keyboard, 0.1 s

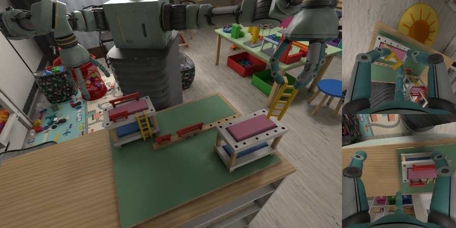R -352 344 559, 0 100 0, 97 0 -25, 142, tips 0 -82 147, 71 41 147, -71 41 147. L 276 262 359, -10 95 -31, -23 -32 -92, 42, tips 0 28 145, 27 -14 146, -26 -13 146. Base. Camera 611, -7 69 72, 100 10 0

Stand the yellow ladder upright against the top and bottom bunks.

L> d7 f13 s20 q8 x15
